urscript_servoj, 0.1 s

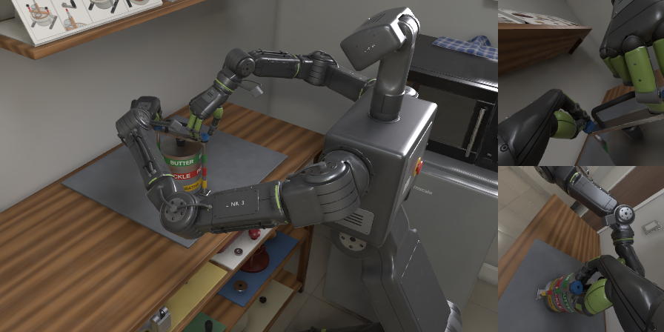R joints 85 31 -73 99 81 -67 -7, 507 -17 220, 17 -6 -98, 32 95 0, 27, tips 15 26 124, 24 68 125, 6 69 125, -10 40 63, -21 39 57. L joints 64 21 -45 67 94 -47 -42, 655 14 225, 28 -51 -81, -40 71 -58, 0, tips 15 -47 122, 25 -50 126, 6 -51 126, -10 -41 62, -21 -40 56. Torso joints 444. Base. Camera -190 975 933, 40 -73 -56, -86 -51 5
servoj([1.4840, 0.5329, -1.2820, 1.7207, 1.4224, -1.1618, -0.1231]) # right
rq_move(182) # right
set_thumb([0.015, 0.026, 0.124]) # right
set_index([0.024, 0.068, 0.125]) # right
set_middle([0.006, 0.069, 0.125]) # right
set_ring([-0.010, 0.040, 0.063]) # right
set_little([-0.021, 0.039, 0.057]) # right
servoj([1.1171, 0.3686, -0.7896, 1.1709, 1.6455, -0.8268, -0.7298]) # left
rq_move(255) # left
set_thumb([0.015, -0.047, 0.122]) # left
set_index([0.025, -0.050, 0.126]) # left
set_middle([0.006, -0.051, 0.126]) # left
set_ring([-0.010, -0.041, 0.062]) # left
set_little([-0.021, -0.040, 0.056]) # left
set_torso([0.444])
set_base([0.000, 0.000, 0.0000])

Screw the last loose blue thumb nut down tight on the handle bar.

servoj([1.4746, 0.5320, -1.2711, 1.7024, 1.4660, -1.1623, -0.2096]) # right
rq_move(175) # right
set_thumb([0.015, 0.024, 0.125]) # right
set_index([0.024, 0.069, 0.126]) # right
set_middle([0.006, 0.070, 0.125]) # right
set_ring([-0.010, 0.040, 0.065]) # right
set_little([-0.021, 0.039, 0.059]) # right
servoj([1.1145, 0.3657, -0.7931, 1.1644, 1.6442, -0.8291, -0.7327]) # left
set_thumb([0.016, -0.048, 0.122]) # left
set_index([0.023, -0.045, 0.124]) # left
set_middle([0.006, -0.045, 0.124]) # left
set_ring([-0.010, -0.041, 0.061]) # left
set_base([0.000, 0.000, 0.0004])
